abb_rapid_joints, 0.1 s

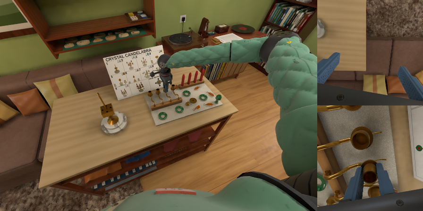R joints 88 37 -110 95 -92 73 -42, 790 -203 71, -6 -1 -100, 98 18 -7, 24. L joints 21 109 -9 110 114 -95 16, 539 597 556, 0 0 -100, 0 100 0, 110. Torso joints 747. Base. Head -9 50. Camera 137 -67 705, 63 -8 -78, -16 -99 -3
T_ROB_R: MoveAbsJ [87.9,37.0,-109.9,94.9,-92.4,73.2,-41.7], vmax, fine, tool0;
T_ROB_R: g_MoveTo 24.3;
T_ROB_L: MoveAbsJ [21.0,109.5,-8.5,109.6,113.6,-95.3,16.0], vmax, fine, tool0;
T_ROB_L: g_MoveTo 110.0;
Set_torso [747.1];
Set_base [0.0,0.0,0.0];
Set_head [-9.3,50.1];

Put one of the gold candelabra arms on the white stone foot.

T_ROB_R: MoveAbsJ [88.4,37.1,-109.5,95.1,-91.9,73.9,-41.6], vmax, fine, tool0;
T_ROB_R: g_MoveTo 0.1;
T_ROB_L: MoveAbsJ [21.8,109.5,-9.2,109.5,113.6,-95.3,15.9], vmax, fine, tool0;
Set_base [-0.1,-0.1,0.0];
